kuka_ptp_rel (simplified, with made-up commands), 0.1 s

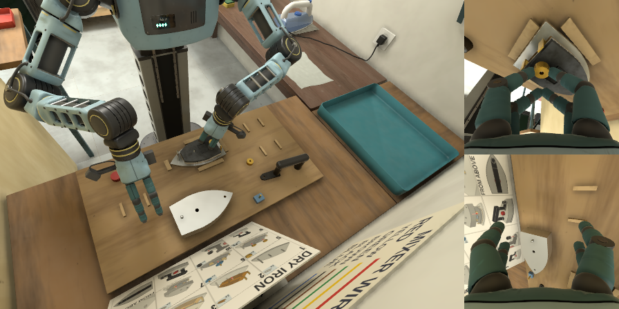R joints 30 45 -28 112 -140 92 34, 534 -269 934, 43 -3 -90, -90 -2 -43, 112, tips 19 -64 131, 19 64 131, -19 64 131, -19 -64 131. L joints 60 18 -75 92 -102 90 20, 391 -18 870, -23 -17 -96, 65 -76 -2, 16, tips 19 16 130, 19 -16 131, -19 -5 127, -19 7 128. Torso joints 710. Base. Camera 803 -249 1507, -42 36 -83, 49 86 13

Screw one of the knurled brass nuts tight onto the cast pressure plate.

R: GRIP(111.4)
L: PTP_REL {A1 1.14, A2 -1.73, A3 -1.05, A4 -1.85, A5 0.08, A6 2.49, A7 -10.96}
L: GRIP(1.7)
